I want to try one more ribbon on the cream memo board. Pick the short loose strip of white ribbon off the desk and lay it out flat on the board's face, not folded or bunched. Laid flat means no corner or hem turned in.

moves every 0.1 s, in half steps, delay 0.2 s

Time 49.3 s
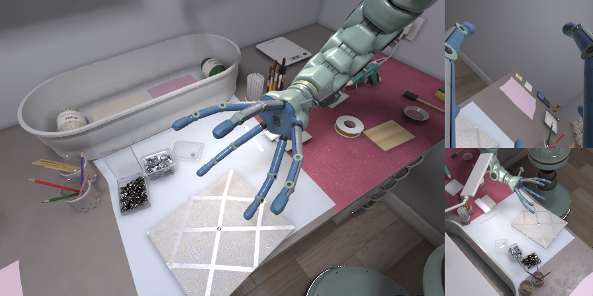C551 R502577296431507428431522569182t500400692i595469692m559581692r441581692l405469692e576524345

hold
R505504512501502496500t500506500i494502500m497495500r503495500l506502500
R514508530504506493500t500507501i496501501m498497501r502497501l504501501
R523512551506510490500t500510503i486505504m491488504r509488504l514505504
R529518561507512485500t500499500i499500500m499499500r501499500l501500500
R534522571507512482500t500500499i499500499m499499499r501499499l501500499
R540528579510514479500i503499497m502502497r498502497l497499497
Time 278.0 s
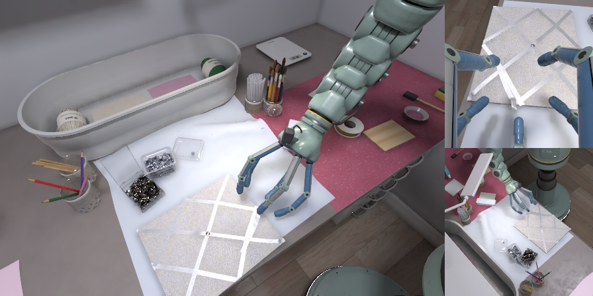C551 R522627310445569454506559581092t500448691i550484692m531542692r469542692l451484691e576521341

hold
hold
hold
hold
hold
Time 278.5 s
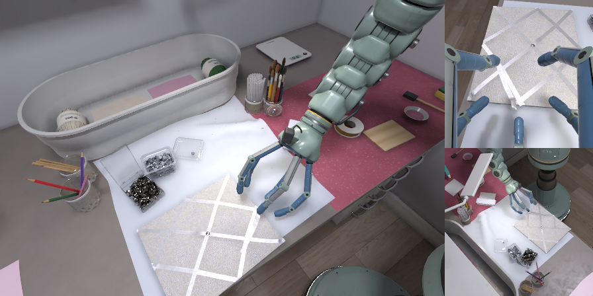C551 R522627310445569454506559581092t500448691i550484692m531542692r469542692l451484691e576521341

hold
hold
hold
hold
hold
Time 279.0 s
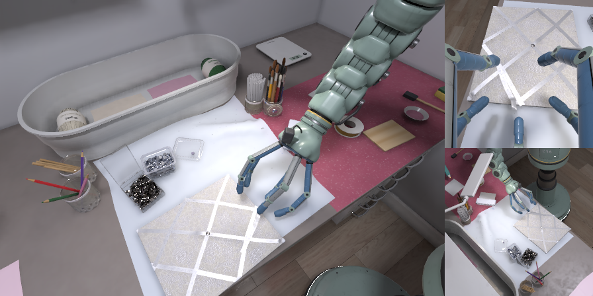C551 R522627310445569454506559581092t500448691i550484692m531542692r469542692l451484691e576521341

hold
hold
hold
hold
hold
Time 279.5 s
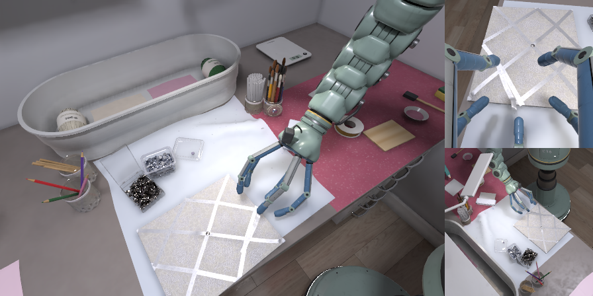C551 R522627310445569454506559581092t500448691i550484692m531542692r469542692l451484691e576521341

hold
hold
hold
hold
hold
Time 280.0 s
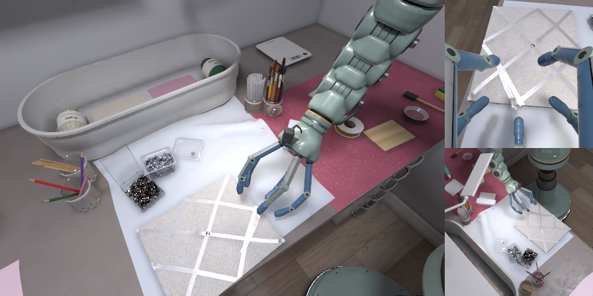C551 R522627310445569454506559581092t500448691i550484692m531542692r469542692l451484691e576521341

hold
hold
hold
hold
hold
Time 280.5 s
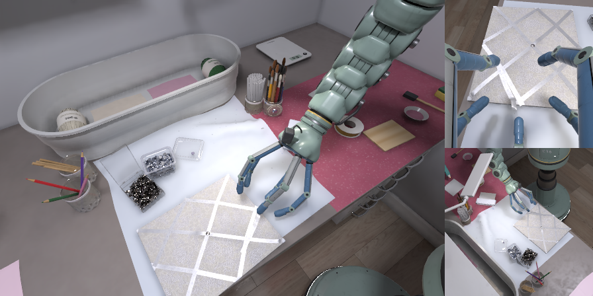C551 R522627310445569454506559581092t500448691i550484692m531542692r469542692l451484691e576521341

R495500490
R488500480
R480502468501498498500
R476504461501494498500
R476506461501492498500
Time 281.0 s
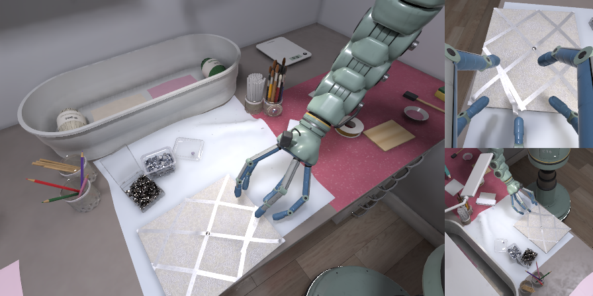C551 R519627306445570454506558581092t500448691i550484692m531542692r469542692l451484691e573521339

R477510465503492497500
R485512474503494497500
R492514485501496498500
R497512495
R498508499
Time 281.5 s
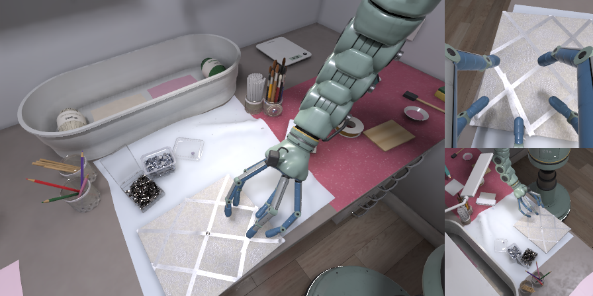C551 R515630298450572452502557582092t500448691i550484692m531542692r469542692l451484691e565522334

R500504500
R502504501
hold
R498500499
R497500497
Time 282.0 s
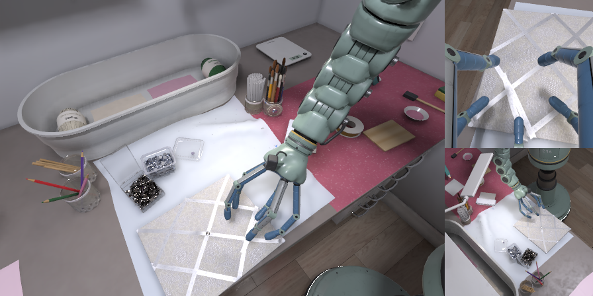C551 R515632298450572452502557582091t500448691i550484692m531542692r470542691l451484691e565524334

R497500495
R496500492
R496500492
R496500492
R496500492
